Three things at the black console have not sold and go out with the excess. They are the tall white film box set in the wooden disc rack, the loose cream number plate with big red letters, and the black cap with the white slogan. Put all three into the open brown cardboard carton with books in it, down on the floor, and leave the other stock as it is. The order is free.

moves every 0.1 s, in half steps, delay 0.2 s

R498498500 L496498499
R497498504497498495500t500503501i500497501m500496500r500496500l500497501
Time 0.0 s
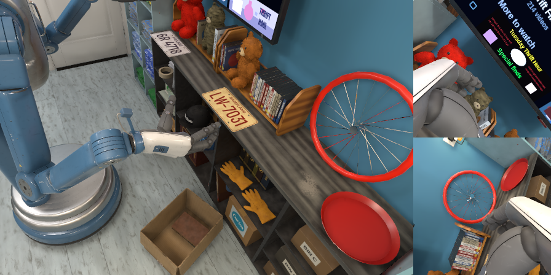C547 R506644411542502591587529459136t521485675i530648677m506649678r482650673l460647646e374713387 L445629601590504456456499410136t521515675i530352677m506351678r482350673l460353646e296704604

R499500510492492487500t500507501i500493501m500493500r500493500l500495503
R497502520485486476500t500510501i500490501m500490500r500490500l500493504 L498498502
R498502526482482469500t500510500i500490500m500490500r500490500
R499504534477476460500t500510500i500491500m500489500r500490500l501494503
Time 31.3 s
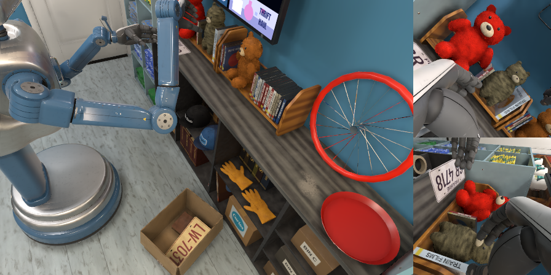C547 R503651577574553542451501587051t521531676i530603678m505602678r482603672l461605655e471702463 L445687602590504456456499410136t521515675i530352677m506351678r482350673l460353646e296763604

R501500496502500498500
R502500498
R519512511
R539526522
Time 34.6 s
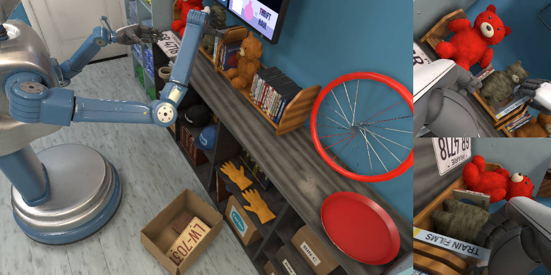C547 R533667597574552543450500587041t520528676i529593678m506586678r482590672l461590655e471700468 L445687602590504456456499410136t521515675i530352677m506351678r482350673l460353646e296763604

Ri500497500m500495500r500496500l500495500
Ri500497500m500495500r500496500l500495500
Ri500497501m500495500r500496500l500495500
Ri500496501m500496500r500496500l500496500
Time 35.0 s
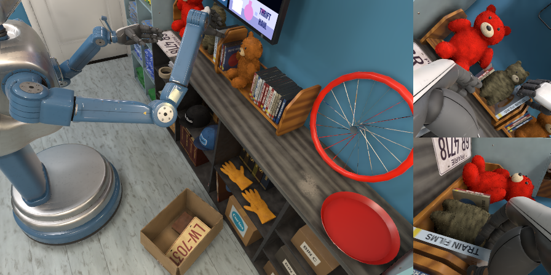C547 R533667597574552543450500587035t520528676i529589678m506579678r482584672l461583655e471700468 L445687602590504456456499410136t521515675i530352677m506351678r482350673l460353646e296763604

Ri500495500m500497500r500496500
Ri500493500r500495500
Ri500493500r500495500
Ri500494500
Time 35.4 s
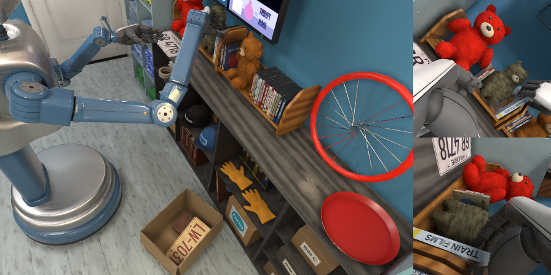C547 R533667597574552543450500587030t520528676i529584678m506574678r482579672l461577655e471700468 L445687602590504456456499410136t521515675i530352677m506351678r482350673l460353646e296763604

Rt501506500i500497499
Rt501514499i500496498m500498499
Rt502523497i500492497m500494498r500496500l500496500
Rt503531493i499488495m501492496
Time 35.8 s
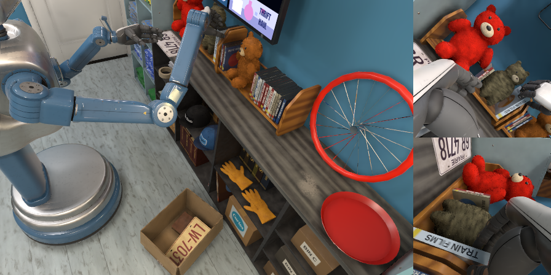C547 R533667597574552543450500587026t520528676i529577679m506573678r482574672l461577655e471700468 L445687602590504456456499410136t521515675i530352677m506351678r482350673l460353646e296763604

Rt504532493m501491496
R500502502t504534491i499487495m501488495
Rt504534492m501489496
hold
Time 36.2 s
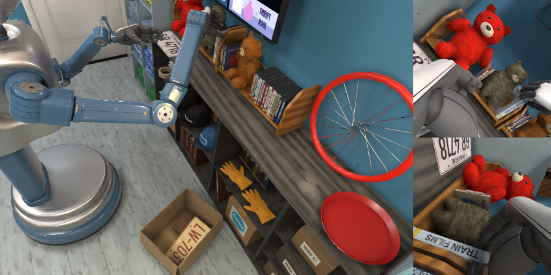C547 R533667596574552543450500587020t520532677i529573676m506573678r482570672l461573655e471700468 L445687602590504456456499410136t521515675i530352677m506351678r482350673l460353646e296763604

Ri499489496
R498500502
R483490504
R461480503
R433476487
R414480466
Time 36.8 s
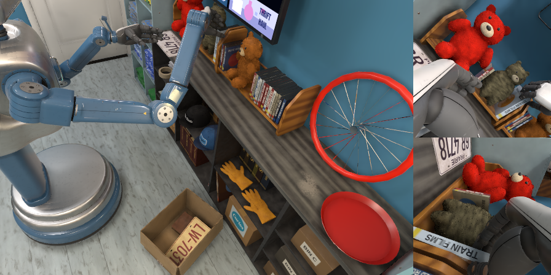C547 R533667596574552543450500587019t520532677i529572677m506572679r482570672l461573655e471700468 L445687602590504456456499410136t521515675i530352677m506351678r482350673l460353646e296763604

R414488450t501529491i499484493m500488493
R417492446
R419492446
R419492444500500502500
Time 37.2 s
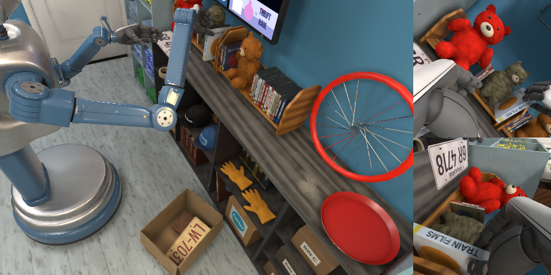C547 R517664591574551543450499586018t522535677i529575678m506574680r482570672l461573655e471704463 L444687602590504456456499410136t521515675i530352677m506351678r482350673l460353646e296763604

R423486433501502506500e498524469
R429482419503504508500t500529493m502488494e497524463
R436480406504504513500e498522455
R442480399506506515500e499518449
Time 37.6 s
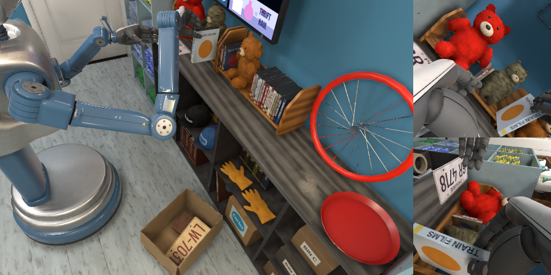C547 R501663580574551544450498587018t522535676i529575678m504573679r482570672l461573655e470709456 L445687602590504456456499410136t521515675i530352677m506351678r482350673l460353646e296763604

R448488394504506517500e500520445
R453498392502508514500e498520441
R461510391500508514500e495522435
R467522392498510514500t499529492m501487493e490526430
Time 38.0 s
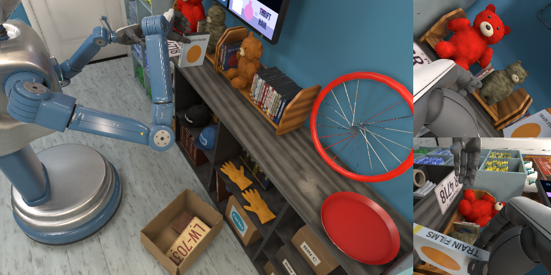C547 R489660560570556544453490588018t522535677i529575678m505573680r482570672l461573655e470714445 L445687602590504456456499410136t521515675i530352677m506351678r482350673l460353646e296762604

R475534393494510513500
R480546396490510513500
R490558402488512512500
R495566408486512512500e473530419
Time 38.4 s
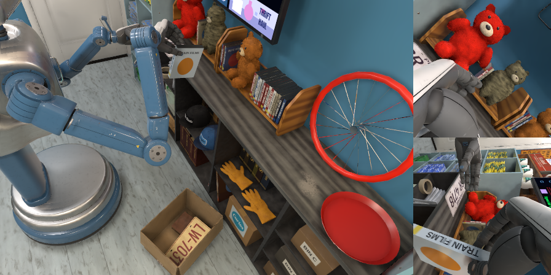C547 R482665539568562541459485590018t521535677i529575678m505574680r482570672l461573655e468720431 L445687602590504456456499410136t521515675i530352677m506351678r482350673l460353646e296762605

R502574415484512510500e467532421
R505578420483512508500e465530420
R511584423483514508500e461526418
R512586427483514508500e459524421
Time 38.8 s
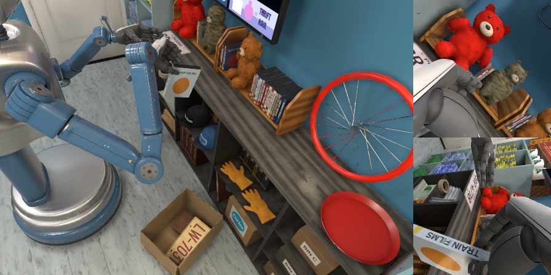C547 R480676522565568533466489593018t521535677i529575678m505573680r482570672l461573655e462726413 L445687602590504456456499410136t521515675i530352677m506351678r482350673l460353646e296762604

R516588432481512507500e456522425
R517590436481512507500e455520431
R519592440481514505500e455516435
R518592442481514505500e456514439
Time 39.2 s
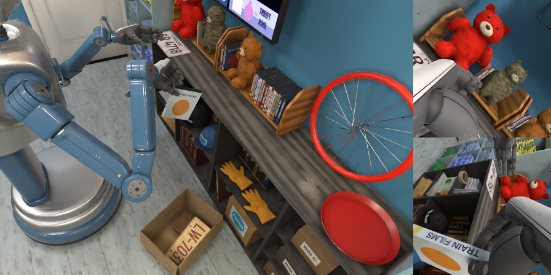C547 R483697505564575518475499597018t521535677i529575678m505574680r482570672l461573655e453732396 L445687602590504456456499410136t521515675i530352677m506351678r482350673l460353646e296763605

R520592442479514505500t498529492m502486493e459510446
R522594445479514505500e460510452
R521594448481516505500e461508458
R521594448481516505500e465508463
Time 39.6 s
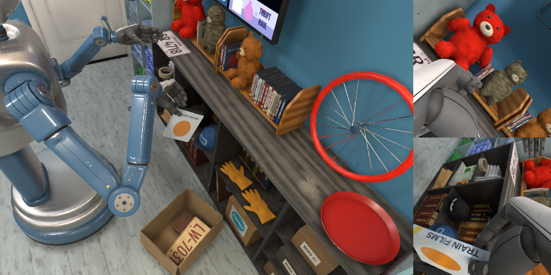C547 R488716492561579502484510598018t521535677i529575678m505574680r482570672l461573655e444735383 L445687602590504456456499410136t521515675i530352677m506351678r482350673l460353646e296763605

R521594448479516505500e468506467
R521596448479514505500e471506474
R521596450479514507500e475506478
R521596450479516507500e478508485
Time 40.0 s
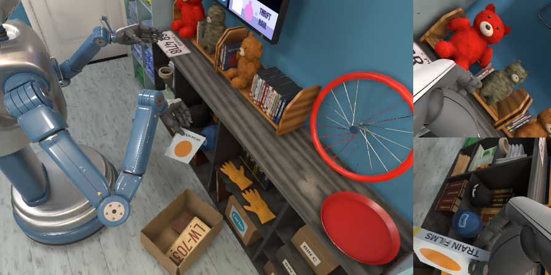C547 R492734482558581487493521597018t520535677i529574678m506574680r482570672l461573655e436737374 L445687602590504456456499410136t521515675i530352677m506351678r482350673l460353646e296763605

R521596450479516507500e481508489
R521596448479516507500e485510494
R519596448479516507500t499528492i500485494m501485491
R519596448479518509500
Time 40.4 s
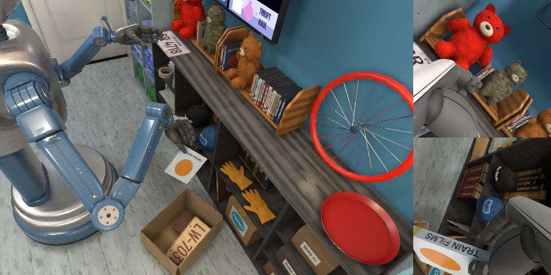C547 R498757469550580467503537593018t520535677i529574678m506574680r482570672l461573655e431738370 L445687602590504456456499410136t521515675i530352677m506351678r482350673l460353646e296762604

R515594448479518509500
R514594445478518511500
R512594443478518513500
R510592441478520513500
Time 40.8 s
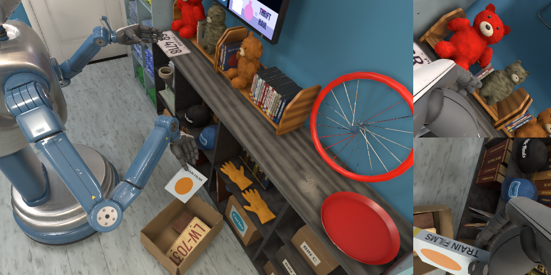C547 R502777457540577449511551585018t520535677i530574678m505573679r482570672l461573655e428740370 L445687602590504456456499410136t521515675i530352677m506351678r482350673l460353646e296763605

R507590436478520515500e495518520
R503586434479520517500e497518522
R500584429479520519500
R496578431477520519500
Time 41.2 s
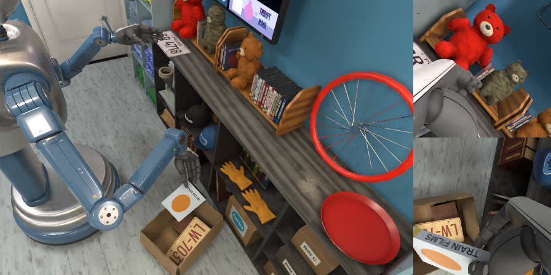C547 R504794445526571435516563576018t520534677i530574678m505573679r482570672l461573655e427743372 L445687602590504456456499410136t521515675i530352677m506351678r482350673l460353646e296763604

R494564439480518515500
R494546455486512512500
R495522475493506507500
R497504494
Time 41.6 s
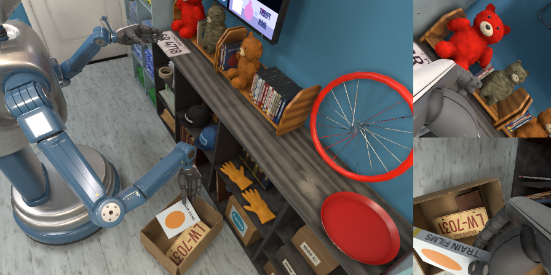C547 R503813428504561421517578561018t520534677i530574678m505573679r482570672l461573655e428745376 L445687601590504456456499410136t521515675i530352677m506351678r482350673l460353646e296763604

hold
hold
hold
hold
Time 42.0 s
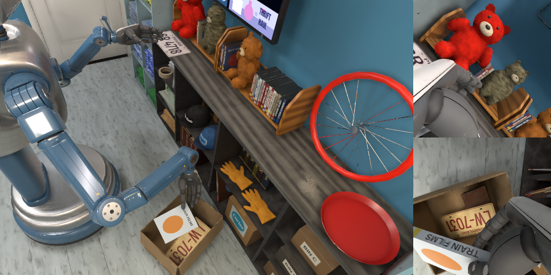C547 R502816425500559419516580558018t520534677i530574678m505573679r482570672l461573655e428746377 L445687601590504456456499410136t521515675i530352677m506351678r482350673l460353646e296763604

R501524496496500501500
R501552490492500503500
R499578490490500503500
R499586494
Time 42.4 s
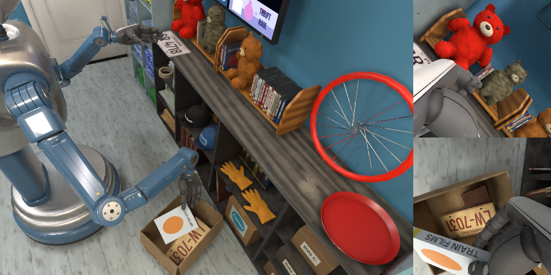C547 R502817425500558419516580558018t520534677i530574678m505573679r482570672l461573655e428746377 L445687601590504456456499410136t521515675i530352677m506351678r482350673l460353646e296763604

R498592498
R498592500
R498590502500498498500
R498592502
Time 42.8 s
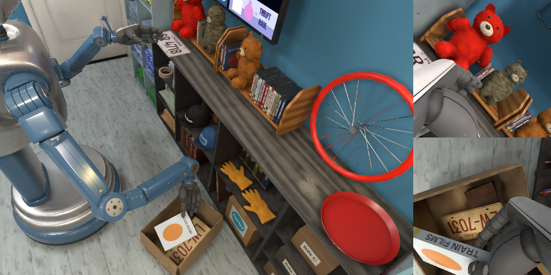C547 R502837423498554416514583553018t520534677i530574678m505573679r482570672l461573655e427751384 L445687601590504456456499410136t521515675i530352677m506351678r482350673l460353646e296763604

R498592500
R498592502
R498590502
R500590502
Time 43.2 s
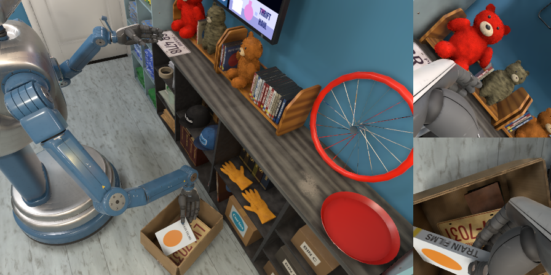C547 R502857423497553415514584552018t520534677i530574678m505573679r482570672l461573655e426755393 L445687602590504456456499410136t521515675i530352677m506351678r482350673l460353646e296763604

R498588502
R499580504
R500566502
R500552502
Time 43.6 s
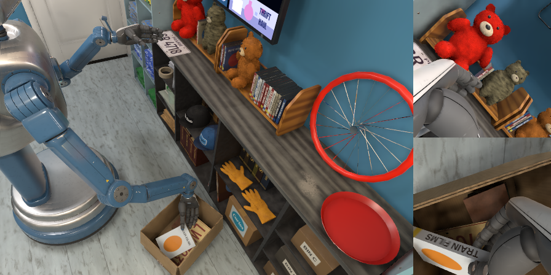C547 R502876423497553415514584552018t520534677i530574678m505573679r482570672l461573655e426759404 L445687602590504456456499410136t521515675i530352677m506351678r482350673l460353646e296763604

R500542502
R497534504
R500520502
hold
